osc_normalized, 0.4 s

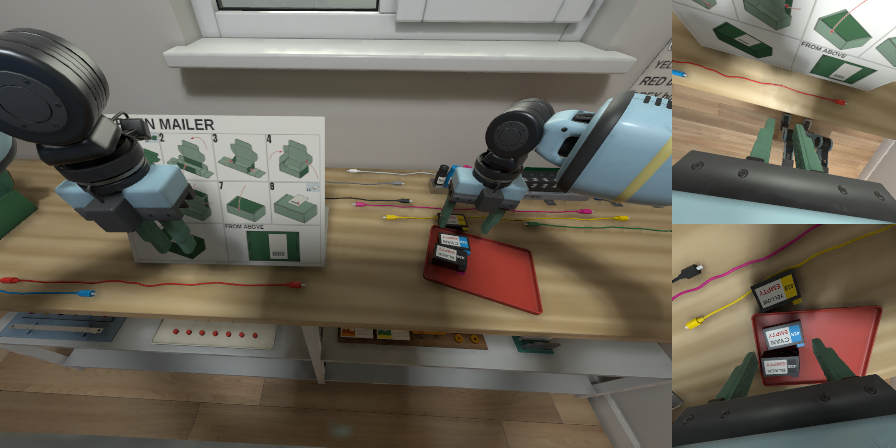R 575 -256 78, -1 0 -100, -17 -99 0, 76. L 427 246 176, 1 -1 -100, 3 -100 1, 26. Base. Camera 222 3 454, 67 3 -74, 4 -100 0

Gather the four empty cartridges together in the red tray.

[-0.018, -0.006, -0.167, 0.000, 0.000, 0.000, -0.38, 0.000, 0.000, 0.000, 0.000, 0.000, 0.000, 0.53, 0.000, 0.000, 0.000]
